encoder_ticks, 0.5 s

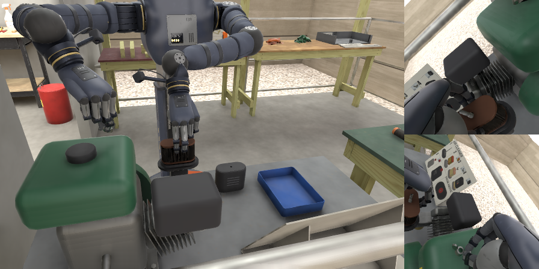R joints 93 56 -90 73 106 -59 -25, 644 -343 367, 0 0 -100, 79 61 0, 0, tips 15 39 123, 17 53 125, 7 45 64, -10 43 57, -21 42 52. L joints 81 -9 -93 64 47 -73 74, 597 -164 260, 0 1 -100, -99 12 0, 36, tips 15 -22 124, 24 -72 125, 6 -73 125, -10 -40 62, -21 -40 56. Torso joints 756. Base. Camera 1202 -332 633, -82 32 -48, 36 93 2
3110,2690,1019,2879,3255,1381,1762,0,15,39,123,17,53,125,7,45,64,-10,43,57,-21,42,52,2969,1944,995,2776,2579,1220,2889,36,15,-22,124,24,-72,125,6,-73,125,-10,-40,62,-21,-40,56,756,0,0,2048

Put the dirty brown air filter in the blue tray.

3108,2691,1018,2880,3255,1383,1762,0,16,43,122,17,48,124,7,45,64,-10,43,57,-21,42,52,3060,1950,1063,2801,2648,1142,2846,22,17,-40,120,23,-61,123,6,-63,123,-10,-41,57,-21,-41,52,757,0,0,2048
